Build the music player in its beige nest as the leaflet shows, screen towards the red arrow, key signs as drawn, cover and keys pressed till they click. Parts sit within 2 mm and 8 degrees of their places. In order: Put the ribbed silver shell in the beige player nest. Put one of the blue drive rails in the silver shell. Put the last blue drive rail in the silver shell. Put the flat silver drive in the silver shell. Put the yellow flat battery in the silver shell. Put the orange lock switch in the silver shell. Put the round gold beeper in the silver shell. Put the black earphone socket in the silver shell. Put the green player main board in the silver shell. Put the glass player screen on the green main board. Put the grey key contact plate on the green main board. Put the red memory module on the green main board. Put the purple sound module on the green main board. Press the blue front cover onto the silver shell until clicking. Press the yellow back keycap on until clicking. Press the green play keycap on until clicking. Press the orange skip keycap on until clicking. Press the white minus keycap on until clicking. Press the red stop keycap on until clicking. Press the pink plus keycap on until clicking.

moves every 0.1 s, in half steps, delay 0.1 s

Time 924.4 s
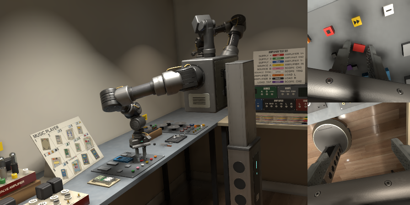C509 R584550809500600500555500583110e644470788 L467653677500600500411500455029e440556631

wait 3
L500500500500500500497
hold
hold
L500490500
L499480498
L492468491500496500500
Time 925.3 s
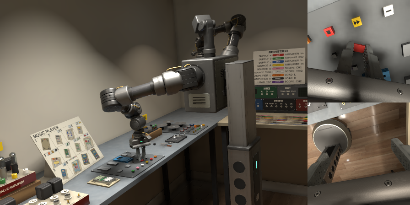C509 R584550809500600500555500583110e644470788 L467653677500600500411500455019e440556631

L483464478500490500500
L465470458500484500500
L451482434500480500500
L434492414500478500500e506480390
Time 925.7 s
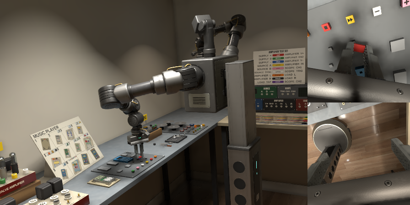C509 R584550809500600500555500583110e644470788 L464647673500600500413500450019e439551625

L427498404500478500500e513478386
L424500399500478500500
L424500399500478500500
L425498401500478500500
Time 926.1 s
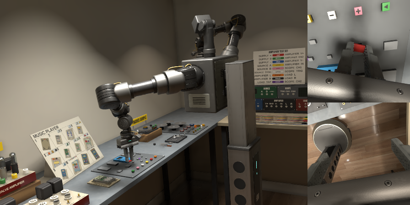C509 R584549809500600500555500583110e644470788 L450646656500600500422500438019e441547604

L424500399500478500500
L423500398500476500500e531486427
L424502399498476501500
L429504410499478503500
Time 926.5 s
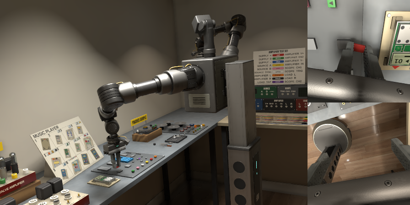C509 R584549809500600500555500583110e644470788 L435646636501600500432501427019e447545586

L441510422499478503500
L456516441500480500500
L470520458500484500500
L484516479500490500500
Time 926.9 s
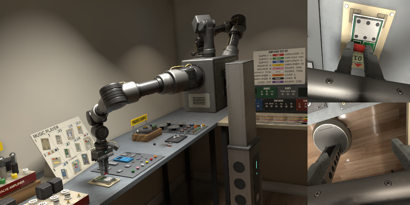C509 R584549809500600500555500583110e644470788 L423647621500600500444500417019e451545578

L493508493500494500500
hold
L500500500
hold
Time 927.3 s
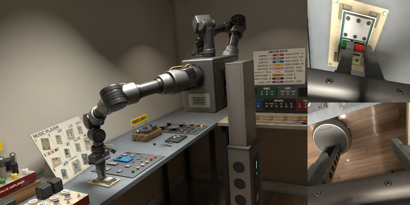C509 R584550809500600500555500583110e644470788 L420650618501600500448501414019e451546578

hold
L500504500
L500508500
L500510500
L500510500
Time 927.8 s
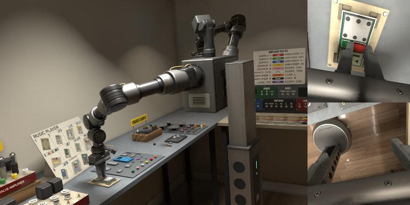C509 R584550809500600500555500583110e644470788 L420651618501600500448500414019e451547578

L500510500
L500508500
L502508499
hold
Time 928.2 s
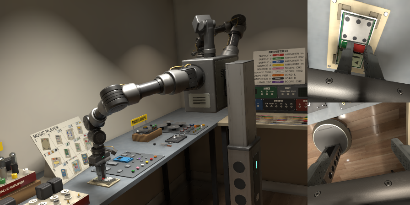C509 R584550809500600500555500583110e644470788 L420652618500600500448500414019e451547579

L502506499500500500500
L502504499
L502502499
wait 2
L500502500500500500505
hold
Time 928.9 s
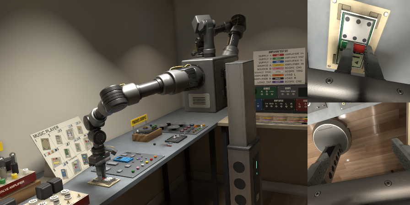C509 R584550809500600500555500583110e644470788 L420652618500600500448500414019e451547578

hold
hold
hold
hold
L501494502
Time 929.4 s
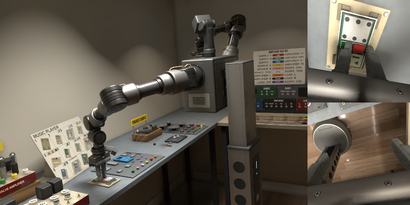C509 R584549809500600500555500583110e644470788 L420652618500600500448500414024e451547579

L503488501500500500476
L500490500
hold
hold
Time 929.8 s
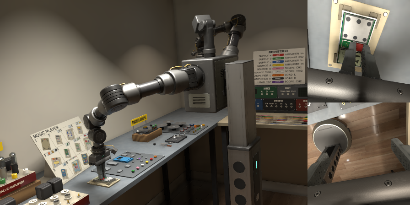C509 R584549809500600500555500583110e644470788 L420650618500600500448500414004e451547578

hold
L500502500
L500506500
L502508499
L502510499
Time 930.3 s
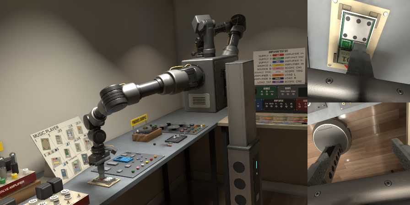C509 R584549809500600500555500583110e644470788 L420651618500600500448500414000e451547578

hold
hold
L500504500
L500502500
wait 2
L500492500
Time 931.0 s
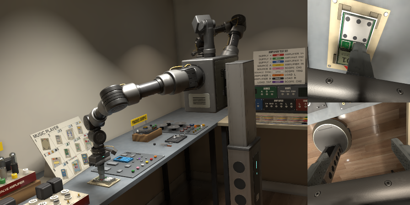C509 R584550809500600500555500583110e644470788 L420651618500600500448500414000e451547578

L501480502500502500500
L508470512500512500500e499480498
L517468525500524500521
L532478556500540500500
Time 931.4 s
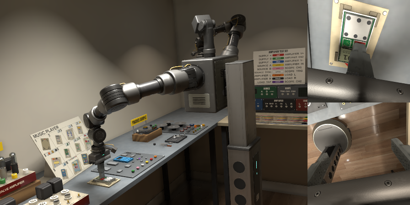C509 R584549809500600500555500583110e644470788 L421647619500600500444500417000e451544578

L546492580500550500500
L557500604500558500500
L566500617500560500500e462502580
L570500624500560500500
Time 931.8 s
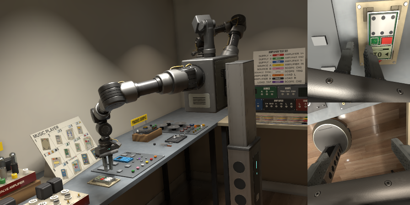C509 R584549809500600500555500583110e644470788 L429646632500600500423500437021e448545584

L571500626500558500500
L573500624499558498500
L572500623499558498500
L570500624500560500500e481506630
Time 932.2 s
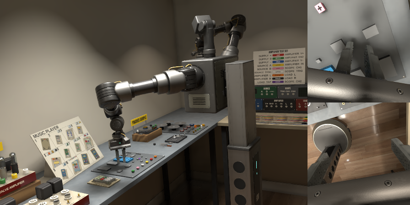C509 R584549809500600500555500583110e644470787 L443646657500600500404500473021e441546605

L570500624502560499500e491506638
L564506611502558499500e500508627
L557512597500556500500e506512611
L542518571500552500500e511514589
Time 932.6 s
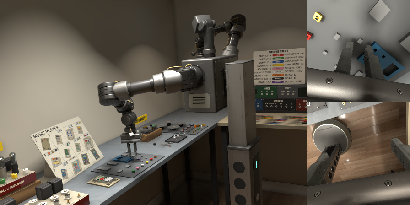C509 R584550809500600500555500583110e644470788 L457646680500600500401500513021e439548631

L529520548500544500500
L514516524502530499500
L507510510502514499500
hold
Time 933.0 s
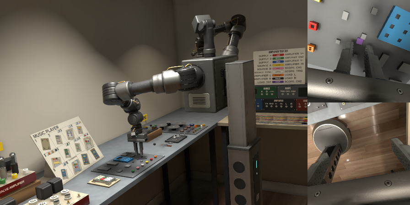C509 R584550809500600500555500583110e644470788 L464649691500600500409500542021e441550644

hold
L499500498500500500500
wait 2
L498508501500502500500
L498518501500504500500
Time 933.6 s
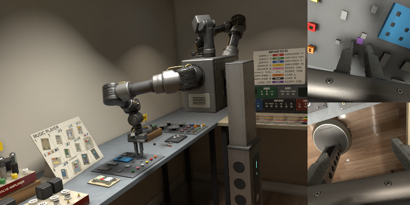C509 R584550809500600500555500583110e644470788 L464650691500600500410500544021e441551644

L500522500500504500500
L500520500
L500514500
L500510500
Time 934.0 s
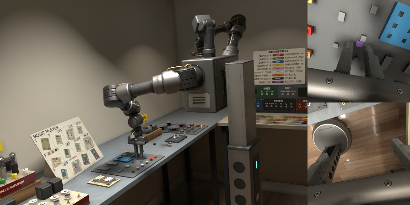C509 R584550809500600500555500583110e644470788 L463654692500600500411500546021e441553644

hold
hold
hold
L500500500500500500489
hold
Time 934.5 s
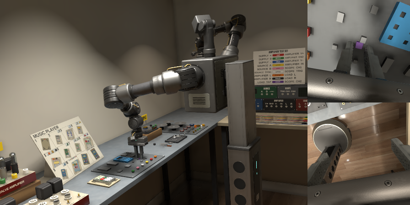C509 R584550809500600500555500583110e644470788 L463655692500600500411500546021e442554645

hold
hold
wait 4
L502490499
L501480497500502500500
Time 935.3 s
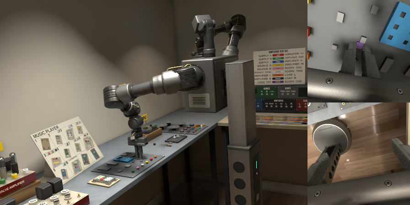C509 R584550809500600500555500583110e644470788 L463655692500600500411500546012e442554645

L495468489500512500500
L485462474500526500500
L471462449500544500500
L459470424500558500500e486458418
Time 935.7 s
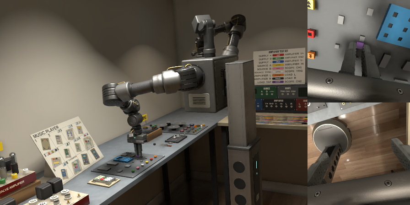C509 R584550809500600500555500583110e644470788 L462650690500600500415500553012e440550642

L446482401500564500500e491464400
L440492391500566500500e498474384
L437498383500566500500e505480374
L438500381500566500500e514482383
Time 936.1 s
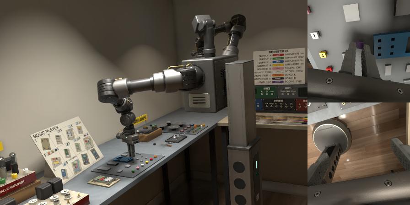C509 R584550809500600500555500583110e644470788 L452645672500600500443500582012e438543623

L437500383500566500500e521486380
L437500383500566500500e529498385
Re500498500 L436500382500566500500e534500391
L438500385500566500500e535498407
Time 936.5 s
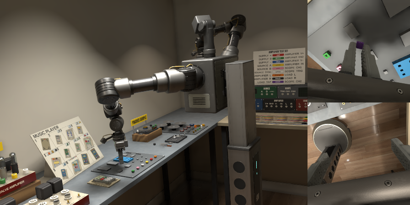C509 R584550809500600500555500583110e644470788 L440645649500600500485500599012e442541599

L442506394499566503500e535506422
L450512411499564503500e530510440
L464516431498560501500
L475520454500550500500
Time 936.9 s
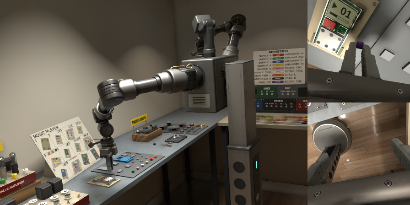C509 R584549809500600500555500583110e644470788 L428646628500600500528500596012e448542583

L487516477500534500500
L493510490500518500500
hold
hold
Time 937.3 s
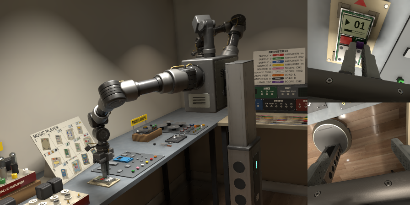C509 R584550809500600500555500583110e644470788 L425650622500600500551500586012e450543581

hold
hold
L500500500506500513500
L500502500512500521500
L502502499509500518500
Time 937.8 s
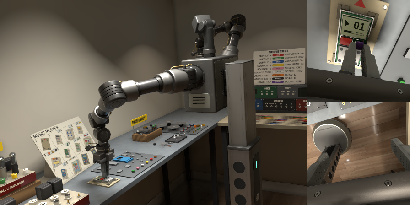C509 R584550809500600500555500583110e644470788 L424650622496600502552500586012e450543579

L502504499506500508500
L500506500
L498506501
L498504501
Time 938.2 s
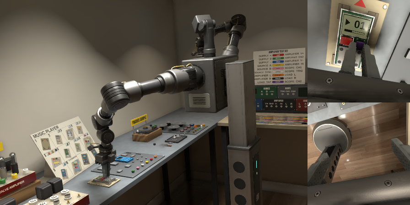C509 R584549809500600500555500583110e644470788 L425651622490599506552500586012e453544574

hold
L502502499
hold
hold
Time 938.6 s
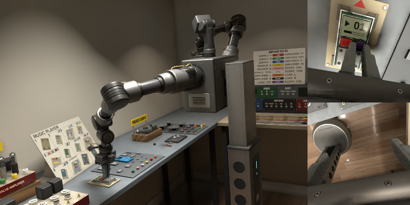C509 R584549809500600500555500583110e644470788 L425651622490599506552500586012e453544575

hold
L500502500500500500504
hold
hold
